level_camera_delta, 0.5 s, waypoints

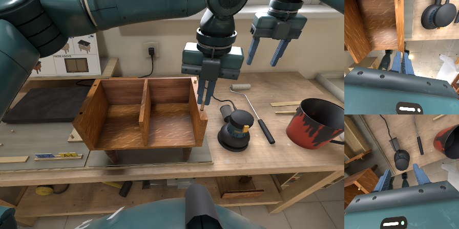R 271 227 457, 0 100 0, 99 0 -13, 60. L 77 247 300, -1 100 -2, 98 1 -22, 7. Base. Head 8 45. Camera 541, 0 71 71, 100 0 0

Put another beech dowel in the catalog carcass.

R500500500 L500509500500500500493 E501500
